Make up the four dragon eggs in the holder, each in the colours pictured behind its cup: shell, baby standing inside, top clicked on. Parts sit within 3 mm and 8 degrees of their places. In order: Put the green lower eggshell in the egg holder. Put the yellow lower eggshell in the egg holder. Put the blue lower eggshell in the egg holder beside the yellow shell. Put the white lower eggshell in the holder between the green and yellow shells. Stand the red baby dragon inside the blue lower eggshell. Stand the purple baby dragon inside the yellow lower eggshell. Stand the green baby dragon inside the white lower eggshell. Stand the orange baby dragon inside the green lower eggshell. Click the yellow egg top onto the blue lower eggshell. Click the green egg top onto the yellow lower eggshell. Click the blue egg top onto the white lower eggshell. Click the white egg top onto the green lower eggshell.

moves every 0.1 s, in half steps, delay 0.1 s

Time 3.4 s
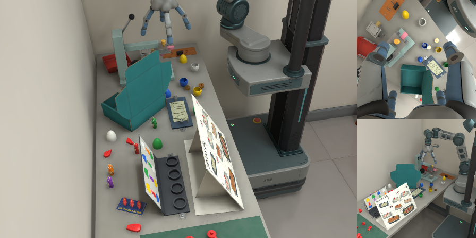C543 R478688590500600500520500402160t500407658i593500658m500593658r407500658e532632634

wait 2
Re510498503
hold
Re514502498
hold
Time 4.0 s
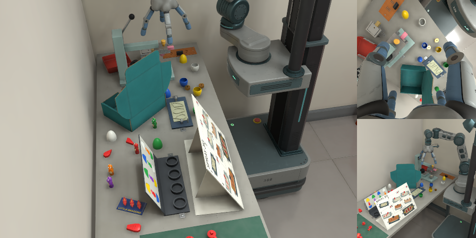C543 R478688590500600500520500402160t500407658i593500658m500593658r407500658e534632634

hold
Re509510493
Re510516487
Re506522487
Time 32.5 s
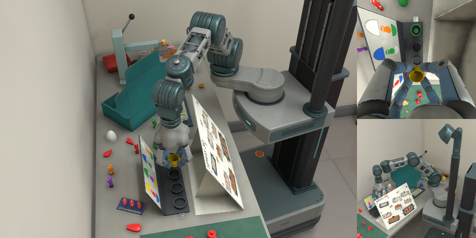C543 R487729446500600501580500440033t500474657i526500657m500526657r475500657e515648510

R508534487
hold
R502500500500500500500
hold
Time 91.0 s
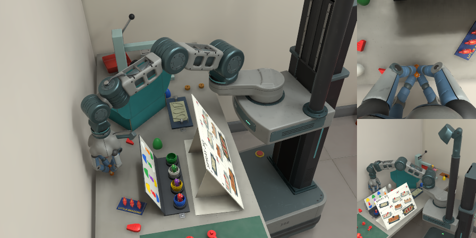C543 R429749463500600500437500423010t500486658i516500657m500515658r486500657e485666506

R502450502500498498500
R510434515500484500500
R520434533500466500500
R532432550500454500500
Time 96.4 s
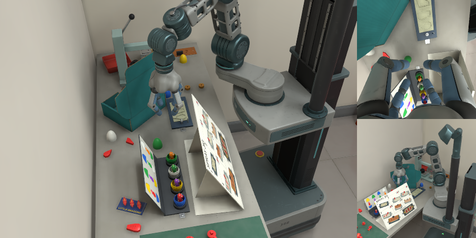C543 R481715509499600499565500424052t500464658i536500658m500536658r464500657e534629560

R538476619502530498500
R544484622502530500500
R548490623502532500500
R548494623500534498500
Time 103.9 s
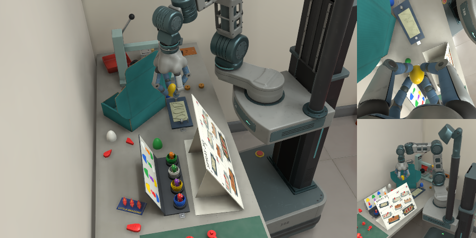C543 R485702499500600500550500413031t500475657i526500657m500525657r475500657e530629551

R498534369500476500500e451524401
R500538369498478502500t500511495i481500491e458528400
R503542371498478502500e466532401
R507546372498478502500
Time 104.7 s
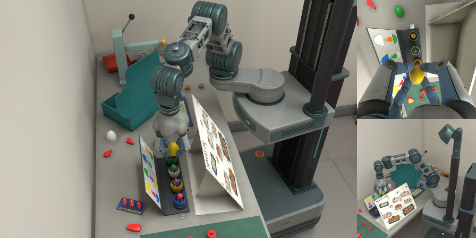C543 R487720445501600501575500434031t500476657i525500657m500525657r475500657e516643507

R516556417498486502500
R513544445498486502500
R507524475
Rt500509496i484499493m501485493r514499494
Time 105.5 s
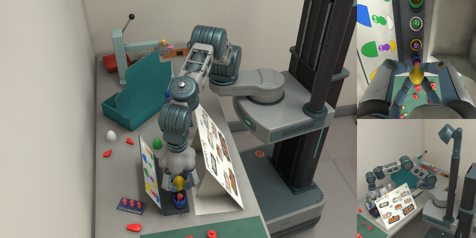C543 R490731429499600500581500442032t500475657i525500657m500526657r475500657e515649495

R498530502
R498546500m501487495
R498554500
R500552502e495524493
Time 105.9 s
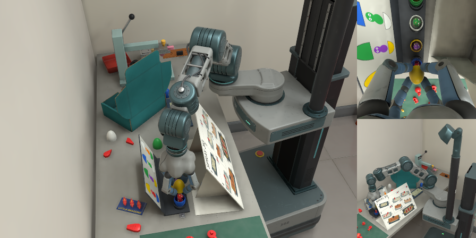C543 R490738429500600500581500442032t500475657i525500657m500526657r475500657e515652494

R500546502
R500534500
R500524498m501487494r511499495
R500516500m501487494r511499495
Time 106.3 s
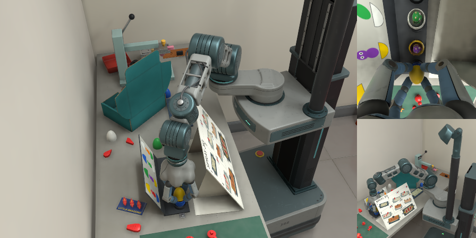C543 R490747430500600500581500442032t500475657i526500657m500526657r475500657e514655492

R500508502m501487494r511499495
R500506502i487499495m501487495r511499496
R500510500i487499495m501487495r511499496
R500516500t500509497i486499494m501486494r512499495
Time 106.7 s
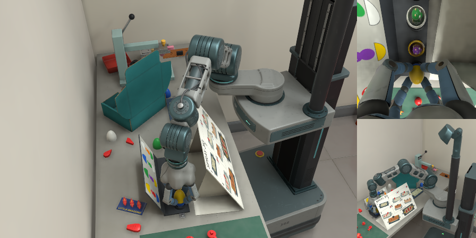C543 R490748430499600500581500442032t500475657i526500657m500526657r474500657e514656492

R500520500t500510496i484499493m501484493r514499494
R500524502t500511496i482499492m501483492r516499493
R500530502t500512495m500482492r517500493
R500532502
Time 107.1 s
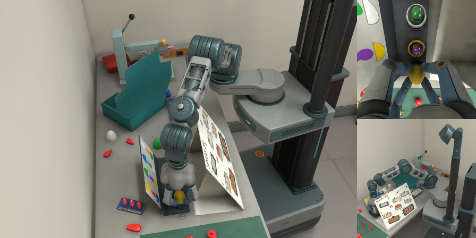C543 R490749429499600499581500442032t500475657i525500657m500526657r475500656e514656492

R500532502
hold
hold
R500522502
R500512502t500509497i486500495m500486495r513500495
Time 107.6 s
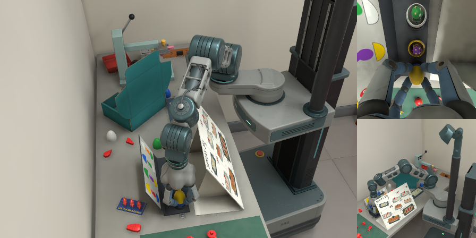C543 R490749429499600499581500442032t500475657i526500657m500526657r475500656e514656492

R500506502t500503499i495500498m500495498r504500498
R500502502t500499500i501500500m500501500r499500500
Rt500497500i503500500m500503500r497500500
R500502500t500495500i505500500m500505500r495500500
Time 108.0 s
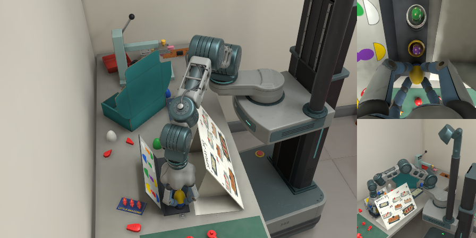C543 R490749429499600500581500442035t500473657i527500657m500528657r473500657e514656492

R500500500t500490500i509500500m500509500r491500500
R500494500t500492500r491500500
R500472500i505500500m500505500r495500500
R500452502r498500500
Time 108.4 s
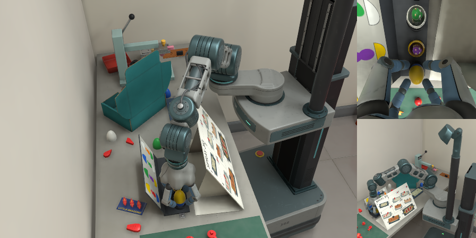C543 R490747430499600500581500442052t500464657i536500657m500536657r464500657e514655492

R499448510r500500501
R496456520500502500500
R491468543500504500500
R486480569500506498500
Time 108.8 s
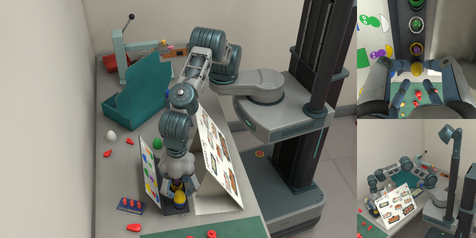C543 R489737434499600500581500441053t500464657i536500657m500536657r464500658e515650498

R481486590500508498500
R480490602500508500500
R479492606502510500500
R479492608502510500500e507476579
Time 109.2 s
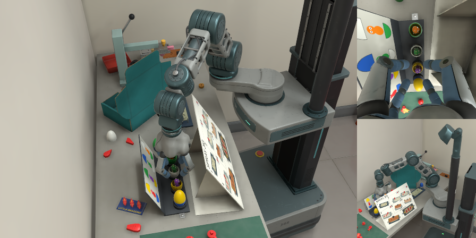C543 R485735454499600499577500436053t500464657i536500657m500536657r464500658e515643515

R477494606502510498500e507482579
R477496606500510498500
R477498606500510500500
R477500604502510500500
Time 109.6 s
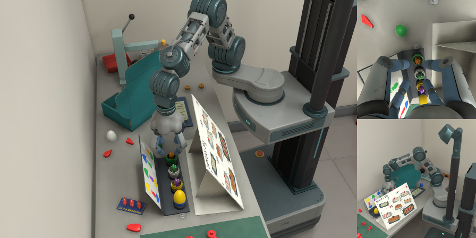C543 R480734477500600499572500431053t500464657i536500657m500536657r464500658e518638531

R476506596502510500500
R474514583500510498500
R470524561500508498500
R467532540502508500500
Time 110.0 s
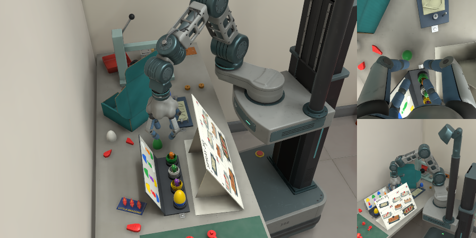C543 R475737494500600499567499426053t500464657i536500657m500536657r464500658e518637541

R463540520502508500500
R465538508
R478524501500504500500
R492510499500502502500
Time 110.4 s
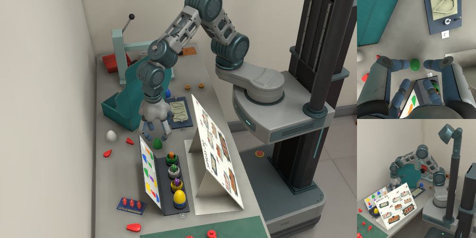C543 R469744497501600500564500423053t500464657i536500657m500536657r464500658e513640539

hold
hold
R500526500
R498552500
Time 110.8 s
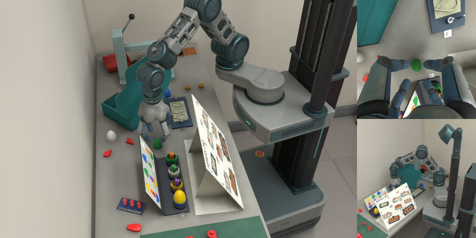C543 R468746497500600500564500423053t500464657i536500657m500536657r464500658e512641538

R498556500
R500544500t500503501i497500501m500497501r503500500e489520491
R502528500t500502500i495500499m500496499r506500499e495516495
R500518500t500503500i497500500m500497500r503500500
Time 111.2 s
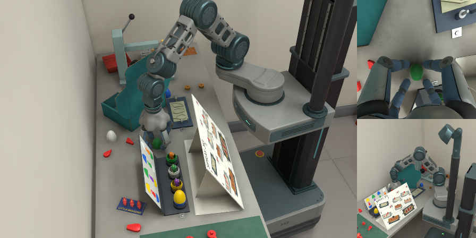C543 R468756497500600500564500423050t500466658i534500658m500534657r466500657e509645536

Rt500504499i494500498m500494498r507500498
Rt500500501i501500500m500501500r499500500
Rt500500501m500501500
Rt500504500i497500501m500498501r503500501
Rt500506500i497500501m500497501r503500501
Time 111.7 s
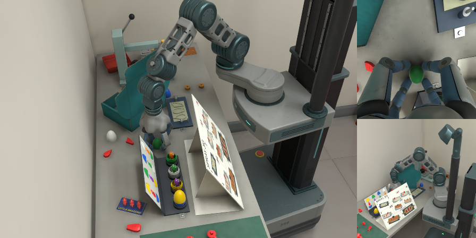C543 R468756497500600500564500423046t500467658i532500657m500533657r468500657e509645535

Rt500506500i496500501r504500501
Rt500505500i495500500m500496500r505500500
Rt500506500i495500500m500495500r506500500
Rt500506500i494500500m500495500r506500500
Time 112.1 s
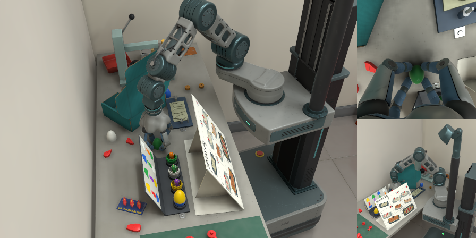C543 R468756497500600500564500423035t500474658i528500658m500529657r473500658e509645535

Rt500503498i496500498m500496498r505500498
Rt500507496i489500495m500489495r512500494
R500502500t500511494i482500491m500482492r518500491
Rt500512495i481500491m500482492r519500491
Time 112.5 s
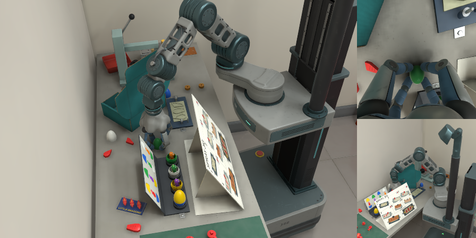C543 R468756497500600500564500423032t500476657i526500658m500527657r475500658e509645535

Rt500511495
hold
hold
R500474500
R502448500
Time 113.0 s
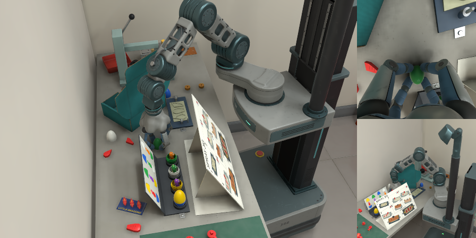C543 R468755497500600500564500423031t500477657i525500657m500527657r475500657e509644536

R512434497500498500500
R525436493500494500500
R537440480500492500500
R543446465500490498500
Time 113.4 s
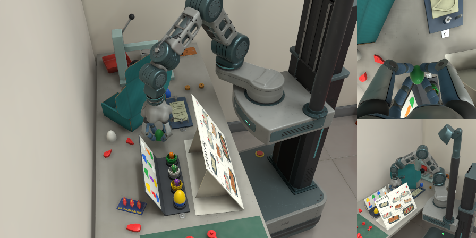C543 R473741495499600500566500425031t500477657i525500657m500527657r475500657e516638540

R537456440500490498500
R526466421500488500500
R517476405500488500500
R514484399500488498500
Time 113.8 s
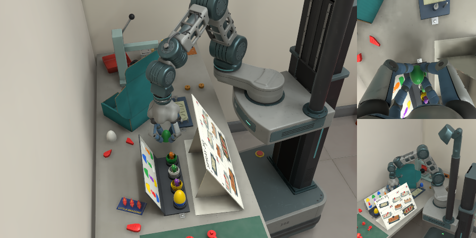C543 R479734480499600500572500431031t500477657i525500657m500527657r475500657e518638533

R515488393500486500500
R519490394500488500500e490526430
R525492396500488500500
R530496403500490500500
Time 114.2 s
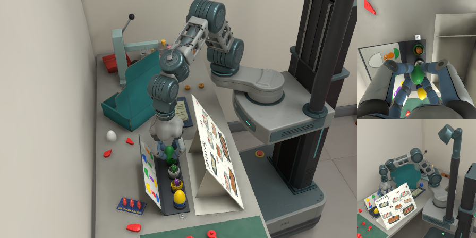C543 R483731458500600500578500438031t500477657i525500657m500527657r475500657e515642518

R528498417500490500500
R526500439498492500500
R514500469
hold
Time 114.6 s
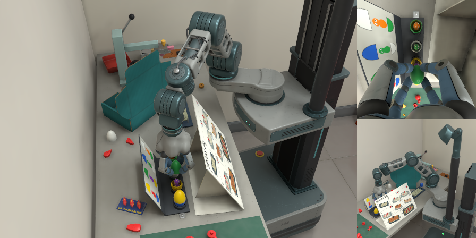C543 R488731444500600500581500442031t500477657i525500657m500527657r475500657e515645508

hold
hold
R500500500
R500502500
R498520500
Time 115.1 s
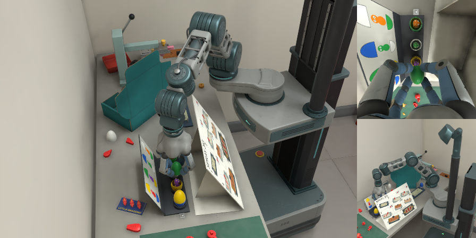C543 R488731444500600500581500442031t500477657i525500657m500527657r475500657e515645508

R496538500
R496550500
R498552500
R500550500
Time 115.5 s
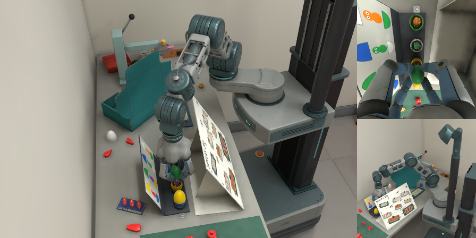C543 R487739444500600500581500442031t500477657i525500657m500527657r475500657e514648506

R500540500
R500528500
R500518500500500502500
R500512500
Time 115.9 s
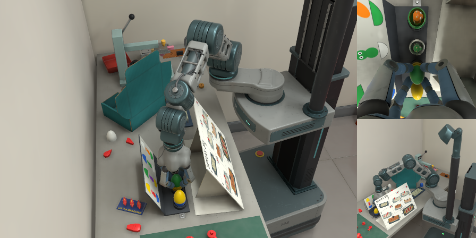C543 R487747444500600500581500442031t500477657i526500657m500527657r475500658e513650504

R500508500
R500508500
R500514500
R500518500
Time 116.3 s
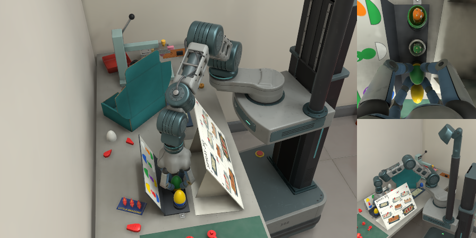C543 R487748444499600500581500442031t500477657i526500657m500527657r475500658e513651503

R500522500
R500528500
R500532500
R500532502
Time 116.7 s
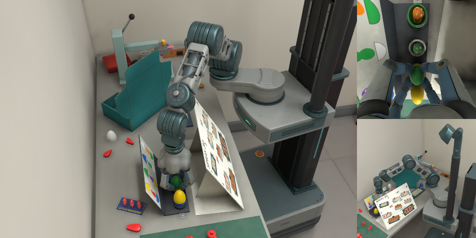C543 R487749444499600499581500442031t500476657i526500657m500527657r475500657e513651503

hold
hold
hold
hold
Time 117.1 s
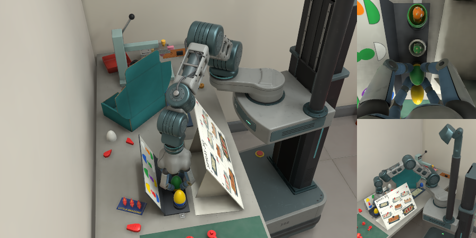C543 R487749444499600499581500442031t500476657i526500657m500527656r475500657e513651503

hold
R502520500
R502510502t500508497i486500495m500487495r514500494
R500504502t500503499i495500498m500496498r505500498
R500502500t500499500i501500500m500501500r499500500
R500500500t500497500i503500500m500503500r497500500
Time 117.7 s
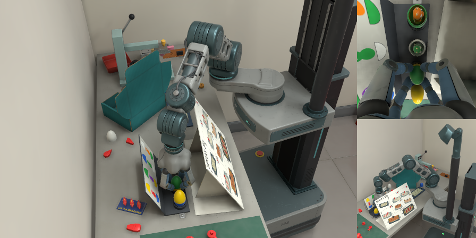C543 R487748444499600500581500442033t500476657i526500657m500528657r474500657e513651503

Rt500495500i505500500m500505500r495500500
Rt500489500i510500500m500510500r490500500
R500494500i508500500m500507500
R500472500t500494500i504500500m500503500r494500500
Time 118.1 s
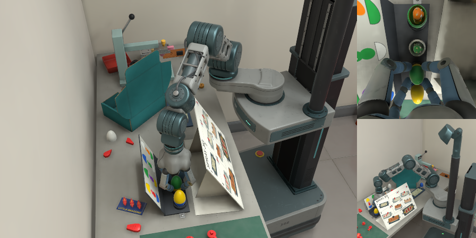C543 R487748444500600500581500442048t500468657i533500657m500535657r468500657e513650503

R500452502r498500500
R500446504m500499501
R499450510t500499501i501500501m500501501e506488521
R497460528500504500500t500503499i495500499m500496499r506500498
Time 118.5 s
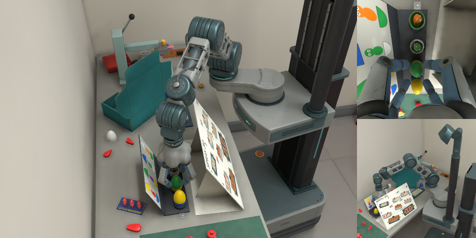C543 R487739445499600500581500442053t500464657i536500657m500536657r464500657e515647507

R494470550500506500500t500499500i500500501m500499500r501500500
R490476579500510498500t500504499i493500498m500492498r508500498
R490478603500516498500t500499501i501500501m500501501r499500501
R489482622500520500500t500504499i493500498m500494498r505500498
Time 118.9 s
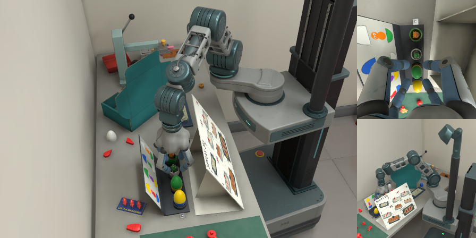C543 R486733457500600500578500437047t500466657i533500657m500532657r468500656e517641521

R493486626500520500500t500499501i503500501m500503501r496500501
R498490621498522496500
R500494613497522494500
R504496599493522491500
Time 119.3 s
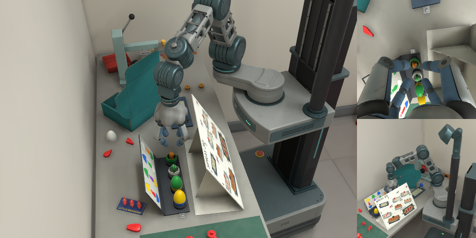C543 R485730483501600498567498426049t500465658i534500657m500533657r466500657e522634541

R510498586491520491500
R513500578489522491500
R515500576489522491500
R519502577489524493500
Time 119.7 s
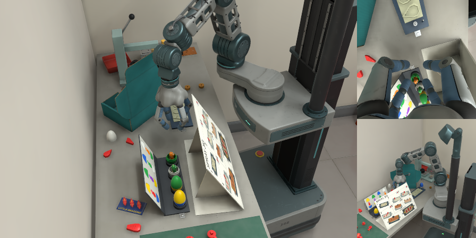C543 R487730501505599490554489417050t500465658i535500658m500534657r465500657e528632555

R523502577489526493500
R530504584489530493500
R535506593487534492500
R542508604485540494500
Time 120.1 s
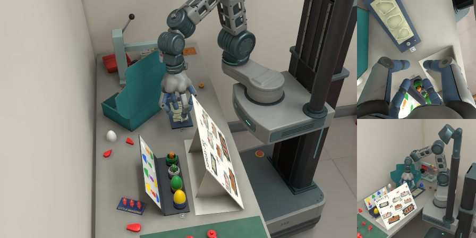C543 R492730518507598480535479409050t500465658i535500658m500534657r465500657e539629569

R545508614484546496500
R546510620486550496500
R542512622488548499500
R530512614494544499500
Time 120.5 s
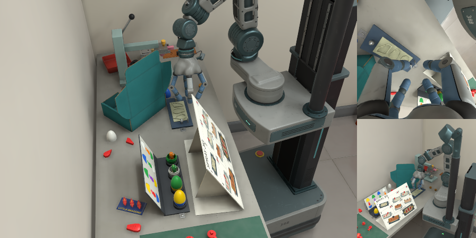C543 R502732541500595468503468405050t500465658i535500658m500534657r465500657e558628580

R515510607498540500500e549504524
R498512598500534498500e523506523
R488512595500530498500
R466512595502526500500
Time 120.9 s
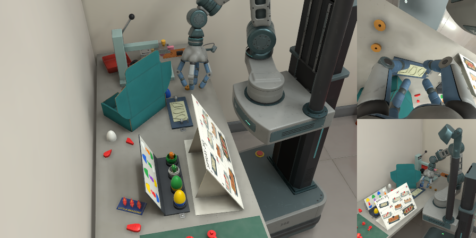C543 R504734563491594466477465409050t500465658i535500658m500534657r465500657e564629585

R453512593502522500500
R446514578502516500500
R443514558502510500500
R446512534
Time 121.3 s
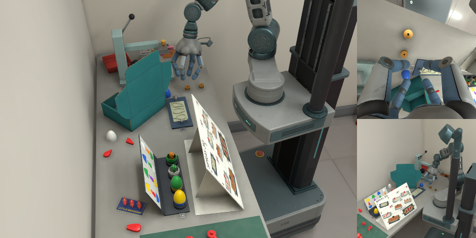C543 R494737581487594468464466413050t500465658i535500658m500534657r465500657e555632590

R449510518500500500500
R456508501500496500500
R459508489502492500500
R462510477502488502500
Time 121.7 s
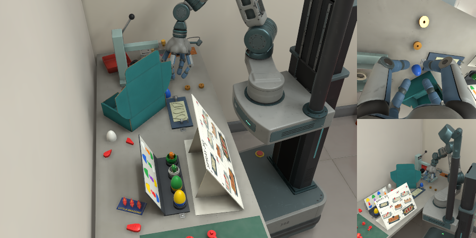C543 R484739584488594468465466413050t500465658i535500658m500534657r465500657e545634592

R462512467500484502500
R465510459500482500500
R469510460500482500500
R481506474500488500500e480512496
